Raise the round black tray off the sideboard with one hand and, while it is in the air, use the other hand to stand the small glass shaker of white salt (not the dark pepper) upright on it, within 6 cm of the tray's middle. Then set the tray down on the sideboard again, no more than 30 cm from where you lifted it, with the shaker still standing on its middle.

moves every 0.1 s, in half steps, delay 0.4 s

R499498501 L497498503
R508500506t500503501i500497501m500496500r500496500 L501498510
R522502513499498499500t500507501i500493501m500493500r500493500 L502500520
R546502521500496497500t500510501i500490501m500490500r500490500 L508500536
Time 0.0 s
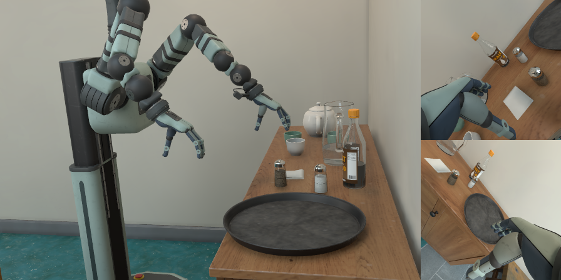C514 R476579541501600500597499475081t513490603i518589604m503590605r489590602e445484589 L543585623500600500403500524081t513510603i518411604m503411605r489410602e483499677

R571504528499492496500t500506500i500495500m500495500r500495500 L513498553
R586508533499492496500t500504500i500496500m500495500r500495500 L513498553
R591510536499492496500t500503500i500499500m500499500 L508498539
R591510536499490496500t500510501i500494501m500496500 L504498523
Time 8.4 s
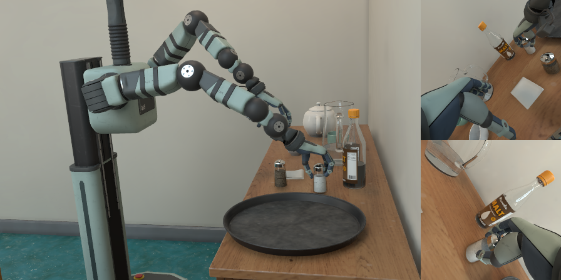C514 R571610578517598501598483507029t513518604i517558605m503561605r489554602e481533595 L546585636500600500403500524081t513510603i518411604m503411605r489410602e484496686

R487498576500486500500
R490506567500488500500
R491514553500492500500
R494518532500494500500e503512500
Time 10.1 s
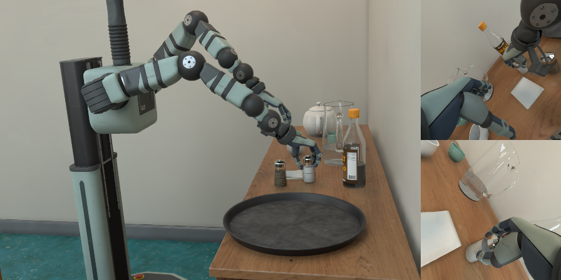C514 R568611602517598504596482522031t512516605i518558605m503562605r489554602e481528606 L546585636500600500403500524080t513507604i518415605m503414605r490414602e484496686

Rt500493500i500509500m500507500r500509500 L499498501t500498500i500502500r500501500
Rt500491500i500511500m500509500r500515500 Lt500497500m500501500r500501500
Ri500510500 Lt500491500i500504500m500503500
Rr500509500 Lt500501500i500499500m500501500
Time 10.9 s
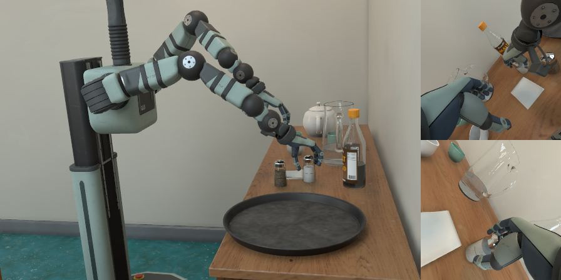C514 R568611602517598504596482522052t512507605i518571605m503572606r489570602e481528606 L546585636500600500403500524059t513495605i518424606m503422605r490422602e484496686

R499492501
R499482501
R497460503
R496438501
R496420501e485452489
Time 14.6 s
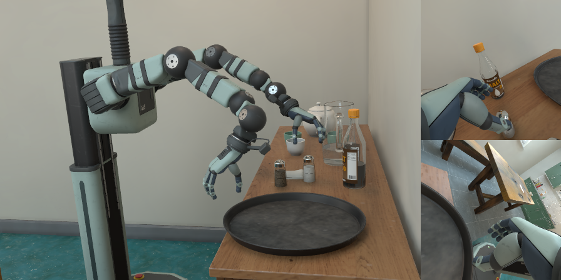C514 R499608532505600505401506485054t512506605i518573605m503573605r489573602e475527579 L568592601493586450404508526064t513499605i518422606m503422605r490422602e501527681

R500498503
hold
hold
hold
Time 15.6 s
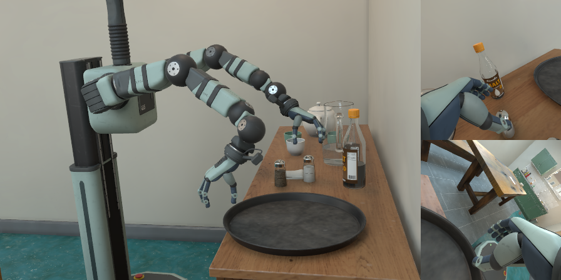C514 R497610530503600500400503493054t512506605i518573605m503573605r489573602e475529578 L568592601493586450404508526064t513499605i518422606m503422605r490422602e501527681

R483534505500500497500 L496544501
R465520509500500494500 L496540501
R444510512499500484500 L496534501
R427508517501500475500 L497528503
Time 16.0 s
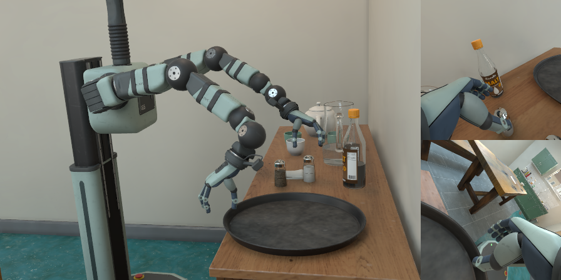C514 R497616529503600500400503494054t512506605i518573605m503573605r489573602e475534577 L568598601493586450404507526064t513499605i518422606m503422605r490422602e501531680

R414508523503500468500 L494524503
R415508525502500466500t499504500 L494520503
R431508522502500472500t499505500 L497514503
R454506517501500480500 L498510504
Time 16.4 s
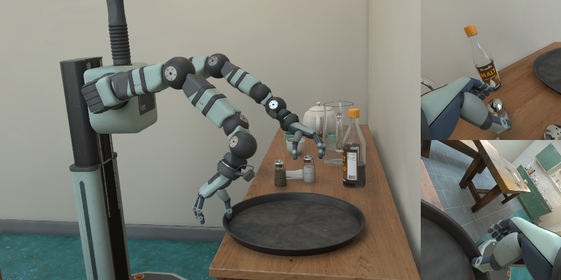C514 R490621531512599500401512493057t513503604i518573605m503573605r489573602e467522569 L568607601493586450404507526064t513499605i518422606m503422605r490422602e501537678

R475502511t499505500
Rt499505500
Rt499506500 L500498503
hold
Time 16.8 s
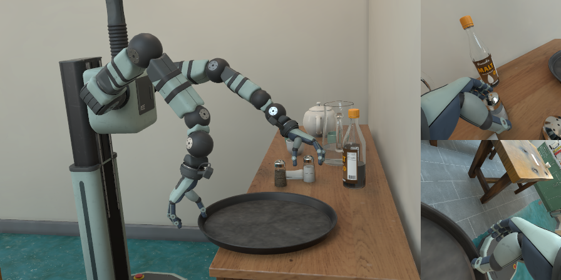C514 R475623535534594502406534494056t513504604i518573605m503573605r489573602e449511556 L567611600493586450404508526064t513499605i518422606m503422605r490422602e502541678

hold
hold
Rt500504501
L497496503
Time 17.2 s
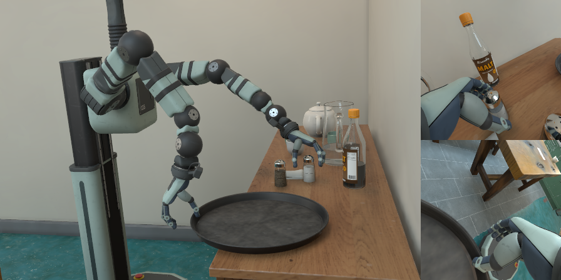C514 R473623536536593502407536494054t512506604i518573605m503573605r489573602e448510556 L568611601493586450404508526064t513499605i518422606m503422605r490422602e502541678

hold
Rt500502500
hold
hold
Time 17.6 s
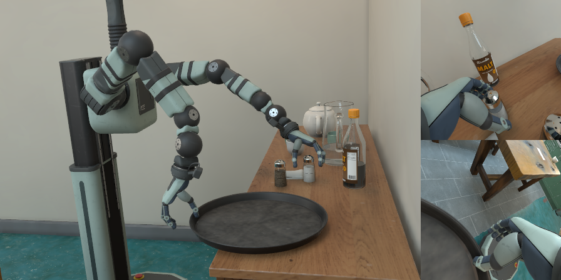C514 R473623536536593502407536494053t512507605i518573605m503573605r489573602e448510556 L567611601493586450404508526064t513499605i518422606m503422605r490422602e501541678

hold
R500498494500500492500t500499500i500498500m500498500r500498500 Li500501500m500502500r500502500
R504500486501500483500i500495500m500495500r500495500 Lt500497500i500504500m500505500r500505500
R506500476501500475500t500498500i500491500m500491500r500492500 Lr500505500
R508498466502498466500i500495500m500495500r500495500 Lt500497500i500504500m500505500r500505500
R509500465502498463500i500495500m500495500r500495500e442508466 Lt500497500i500504500m500505500r500505500
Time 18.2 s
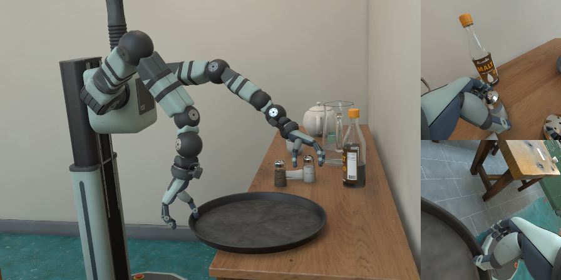C514 R473623536536593502407536494052t512508605i518573605m503573605r489573602e447510555 L567611601493586450404508526064t513499605i518422606m503422605r490422602e501541678

R509500465502500463500t501505500m501499500r500496500 Lt500497500i500504500m500505500r500505500
R512500465502500463500t501520497i499490498m501495498 Lt500497500i500504500m500505500r500505500
R512500465502500463500t500501500i500498500m500498500 Lt500497500i500504500m500505500r500505500
R513502470502500463500t500499500 Lt500497500i500505500m500505500r500505500
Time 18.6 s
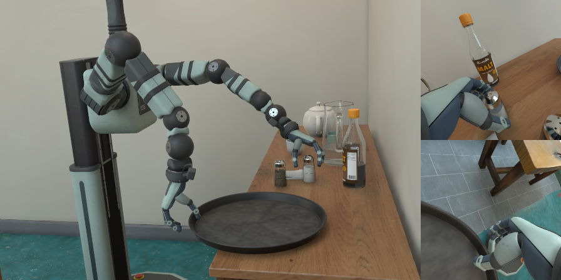C514 R475623529555583504417555494046t512507605i518565605m503566606r489566602e436511548 L567611601493586450404508526057t513496605i518426606m503428605r490428602e502541678

R517502474502500463500t500497501 Lt500496500i500505500m500505500r500505500
R521502481502500463500t500507499i500498500m500499500 Lt500496500i500505500m500501500r500505500
R523502487502500463500t501522495i499490497m500495498 Lt500496500i500505500m500499500r500505500
R525504489504500462500t500502500i500501500m501500500 Lt500496500i500506500r500505500
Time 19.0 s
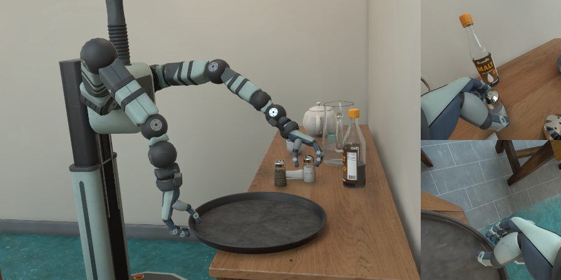C514 R479623522573568505432573495030t513518604i517559604m504562605r489563602e426514543 L567611601493586450404508526049t513493605i518431606m504433605r490433602e502541678

R525506489504500462500m500501501 Lt500495500i500506500r500505500
R526504490502500463500m500503501 Lt500495500i500506500r500505500
R526502493501500465500 Lt500495500i500500499r500505500
R521500497502500472500 Lt500494500i500499500r500505500
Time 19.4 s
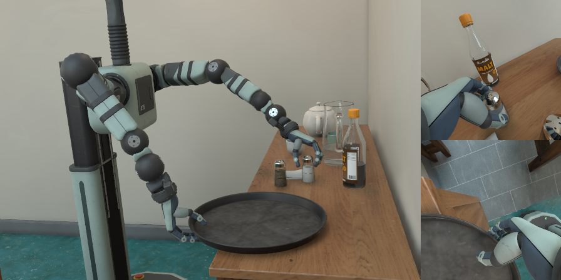C514 R484623517589545506455589497027t513520604i518558605m503561605r489562602e414522537 L567611601493586450404508526040t513489605i517437606m504436605r490439602e502541678

R514498498501500480500 Lt500495499i500504499m500502500r500499500
R506496500 Lt500491498i500508499m500503499r500499500
R499496501500502497500 L498498504t500487497i500510498m500504499
Lr500502499
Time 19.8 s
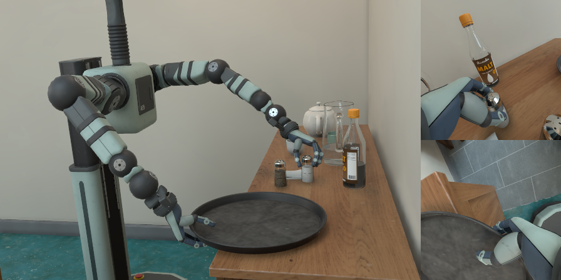C514 R490624515598519507481598499032t513517605i518562605m503562605r489562602e406536534 L567611600493586450404508526034t513485605i518442606m504435605r490445602e502541678

R496496504500500500500 Lt501487497i499510498m500503500r500503499
hold
Rt500503500i500498500m500498500r500498500
Rt500506500i500495500m500495500r500494500 L497496503
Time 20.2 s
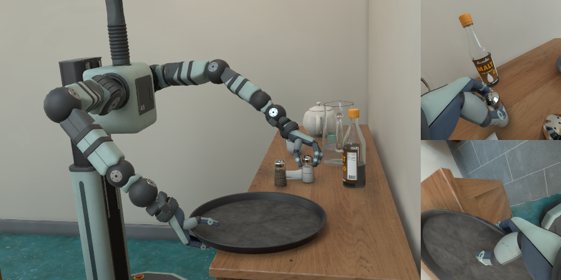C514 R492624514599510506490599499033t513517605i518562605m503562605r489562602e403541534 L567611601493586450404508526030t513482604i518442606m504438605r490445602e502541678

R497498503499500499500m500495500 L497490503
R496498501t500505500i500495500m500495500r500494500 L497476503
R493498501500500497500t500505500i500495500m500495500r500494500 L497460503
Rt500504500i500495500m500495500r500494500 L497446503
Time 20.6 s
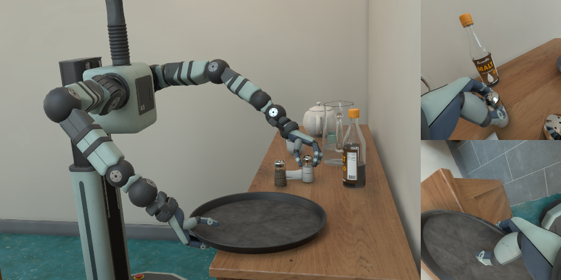C514 R492624514599511506489599499031t513518605i518561605m503561605r489561602e404541534 L567611601493586450404508526029t513482604i518442606m503438605r489446602e502541678

R494496503t500504500i500495500m500495500r500494500 L498436504t501486497i500511497m500503499
R496496501t500505500i500495500m500494500r500494500 L498432504t502484497i500512497
Rt500505500i500495500m500494500r500494500 L497434505t502483496i500513497m500504499
Rt500505500i500495500m500494500r500499499 L494434503t502482495r500503499
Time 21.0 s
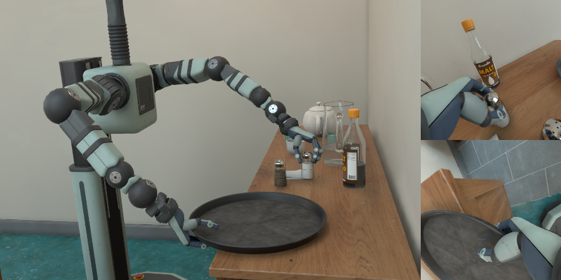C514 R492624513599509506491600499018t513524605i518555605m503555605r489554602e403542534 L567605601493586450404508526029t513482604i517442606m503438605r489446602e501535679

Ri500494500m500499500 L493434501
Rt500508497i499495498m500497498r501496498 L492432500
Rt503523489i499486493m501491495r501495498 L489432499
Rt505535478i498477487m501486492r501493497 L487434498
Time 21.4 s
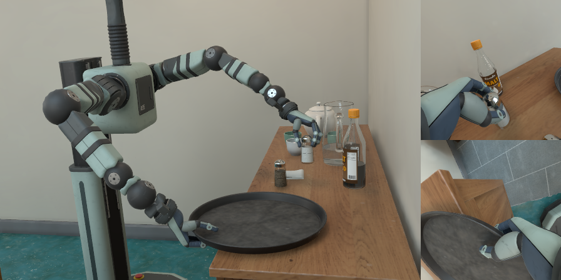C514 R492624513599509506491600499008t513529605i518550606m503550606r489549603e403542534 L567593601493586450404508526028t513482605i518443606m503439605r489446602e500527681

Rt506533477i498475486m501485492r501492497 L487436498
R497492503t505532478i498475486m500485492 L482440495500498500500
R497488503 L476446492
R497482505 L465462485
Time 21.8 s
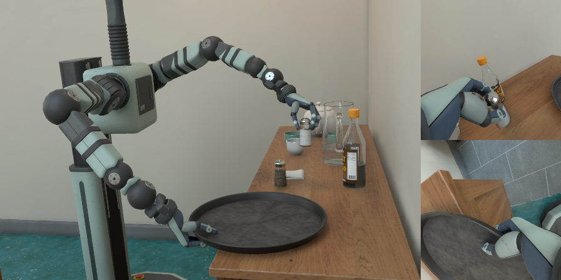C514 R492624513599510506491600499000t513536603i518547605m504548605r489548602e403542534 L566577600493586450404508526028t514481604i519443606m503439605r489446602e497517682

R498472507 L454478482500498500500
R501456510 L446490476i498513496r501502500
R504442513500498497500 L442496474500496500500
R503430516e518438511 L441498473500496500500
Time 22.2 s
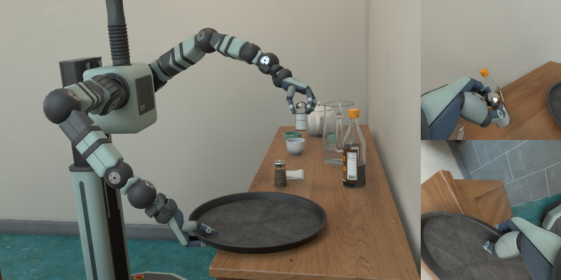C514 R492624513599510506490600499000t513537602i517547605m504548605r489548602e403540534 L562566598494586450403508525028t514481604i519443606m503439605r489446602e493510681

R503424519502498496500e529428517 L441498473
R505420520502498496500e534426523 L445504474500498500500
R506426522502498496500t505530480i498474485m500484491r501492497e535432528 L452508479500496500500
R510436529502496496500e538444528 L458516483
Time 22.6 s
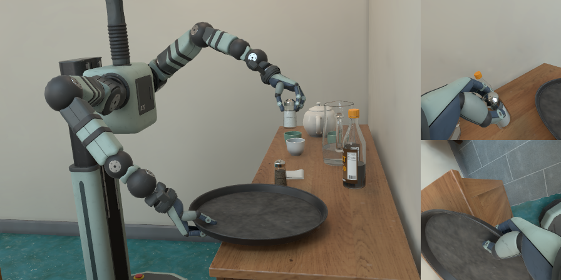C514 R492616514599510507490599498000t513538602i517548605m505548605r489548602e405532535 L552564592495586450403507523028t514481604i518443606m503439605r489446602e489506679

R513452539502494496500e530458524 L468520488
R518468551502492496500 L479518492
R522480558502492496500 L486512496499498501500
R523486562500492497500 Lt500483496m501504498
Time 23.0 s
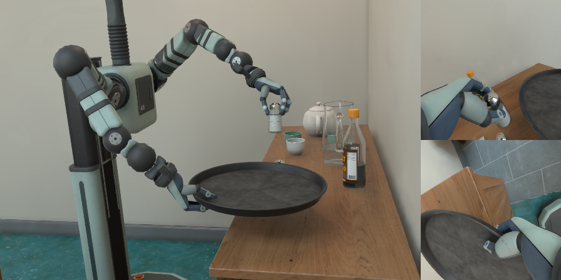C514 R494601518599510508490599498000t513538602i518548605m504548605r489548602e413514541 L541565586496586450402507521028t514481604i517443606m503439605r489446602e485504675

R525488564502492496500 L494500503500500500500
R523490565503490495500
R523490565503490495500
R523490565502490496500 L498496504
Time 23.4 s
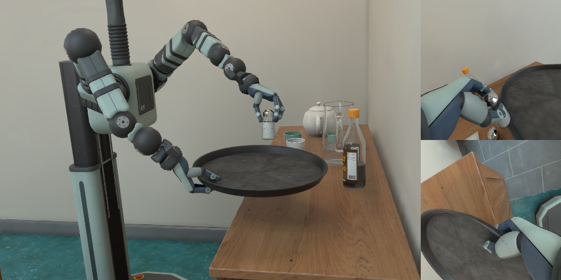C514 R498594530599510514490599498000t513537602i518547605m502547605r489547602e419505546 L536570583496586450402507520028t514481604i517443606m503439605r489446602e483505672

R525490564502492496500
R525490564502492496500
R523490565502492496500
R522488561502492496500
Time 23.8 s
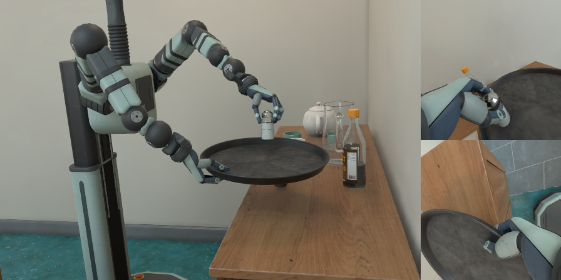C514 R504592544597509521491600498000t513537602i518547605m502547605r489547602e423503548 L536570583496586450402507520028t513482604i517443606m504439604r489447602e483505672

R518490553503492497500t504530481i498474484m503484491
R513492539503494497500
R508494527
R502496514500498497500
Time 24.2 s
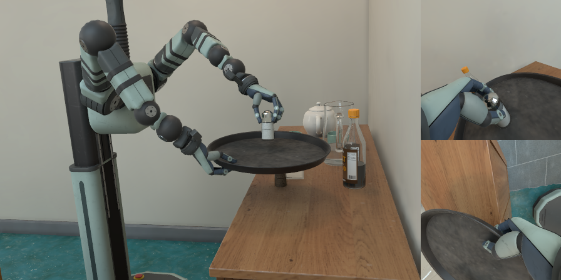C514 R510591557596508527492600497000t513537602i518547605m502547605r489547602e428502551 L536570583496586450402507520028t513482604i517443606m504439604r489447602e483505672

hold
hold
hold
L498502504
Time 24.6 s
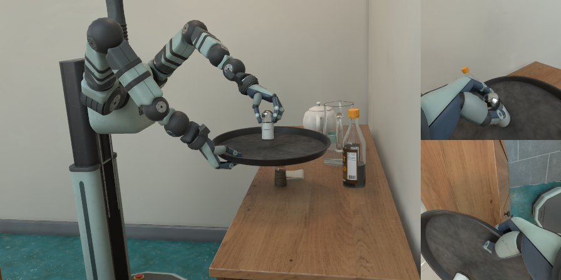C514 R513590564595509530492600498000t513537602i517547605m502547605r489547602e431501553 L536570583496586450402507520028t513482604i517443606m504439604r489447602e483505672

R498494504502500496500 L498506504
R498494504499500496500 L497510503
L497510503
R497496503499500496500 L497508503
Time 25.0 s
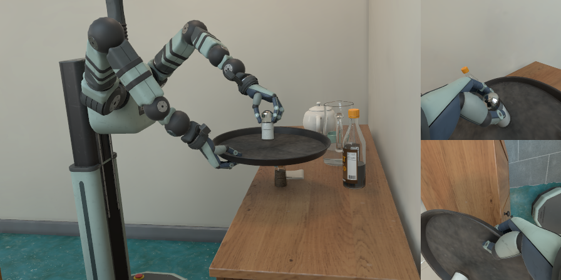C514 R513590565595509530492600497000t513537602i517547605m502547605r489547602e431501553 L536570583496586450402507520028t513482604i517443606m504439604r489447602e483505672

R497496503499500496500 L498508504
R497496503499500496500 L498508504
L498508504
Rt504529481i498474484m502484490 L497510503
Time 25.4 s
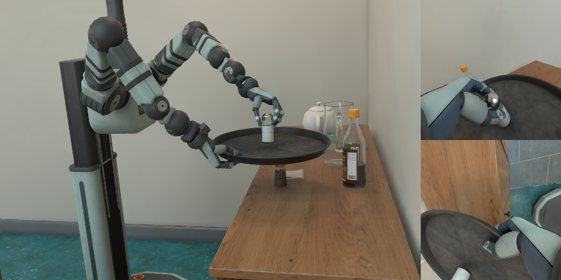C514 R513590565595509530492600495000t513537602i517547605m502547605r489547602e431501553 L536572583496586450402507520028t513482604i517443606m504439604r489447602e484506671

L497510503
L498508504e510514499
R498494504502500496500 L497508505e511514501
R498496504 L498496504e499504496
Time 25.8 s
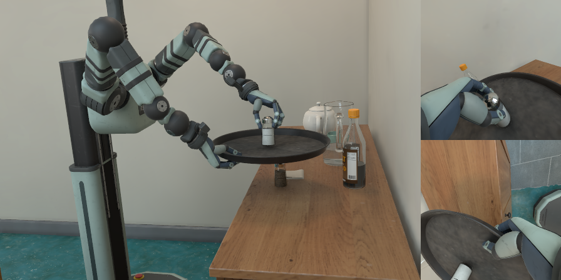C514 R512590565595509530493600493000t513537602i517547605m502547605r489547602e431500553 L536575583496586450402507520028t513482604i517443606m504439604r489447602e485507671

Lt502482496m500503500
R496496501503500497500t504528482
R496496501503500497500
hold
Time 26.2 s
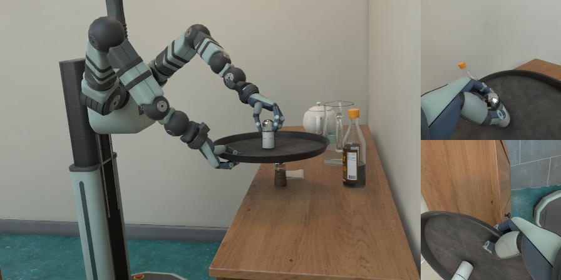C514 R512590565595509530493599493000t513537602i518547605m504548605r489548602e431500553 L536577583496586450402507520028t513482604i517443606m504439604r489447602e485508671

R500496503
Lt501486497i500510497
Lt500494499i500504499m500501500r500501500
Lt500501500i500499500m500499500r500499500
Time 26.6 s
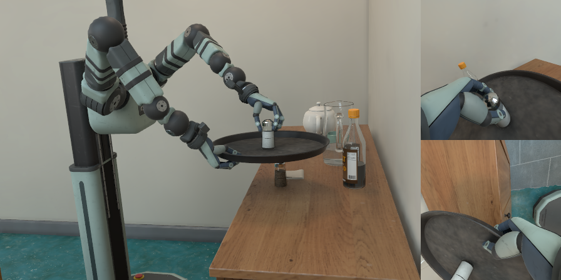C514 R512590565595509530493599493000t513537602i518547605m504547605r489548602e431500553 L536576583496586450402507520028t513482605i517443606m504439605r490447602e485508671

hold
Lm500499500r500498500
Lt500501500i500499500m500499500
Lt500502500i500497500m500497500r500497500
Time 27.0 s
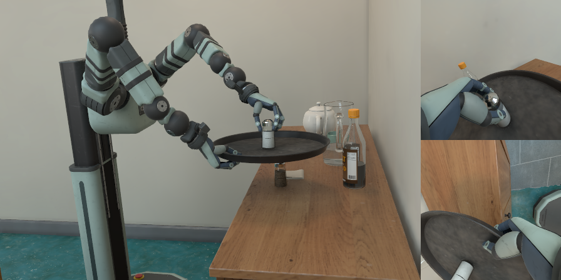C514 R512590565595509530493599493000t513537602i518547605m504547605r489548602e431501553 L536576583496586450402507520031t513483605i518442606m504438605r489446602e485508671

Lt500506499i500492499m500494500r500492500
Rt504528483r501492496 Lt500508499i500489499m500491500r500488500
Lt500509500i500488500m500490500r500487500
Li500493500r500489500
Lt499503500m500497500
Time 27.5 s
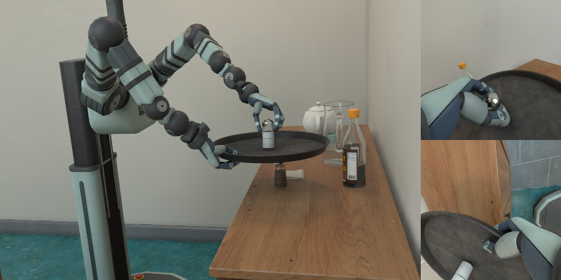C514 R512590565595509530493599493000t513537602i518547605m504547605r489548602e431500553 L536576583496586450402507520033t513485605i518440606m504437605r489444602e485508671

Lm500501500
hold
hold
hold
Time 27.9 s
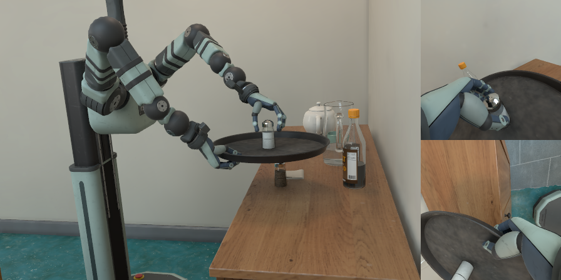C514 R512590565595509530492599493000t513537602i518547605m504547605r489548602e431500553 L536576583496586450402507520054t513494604i518428605m503426605r489431602e485508671

hold
Ri498473483m501483489 L497494503
L496488504
L496470504
L497452505
L498438510
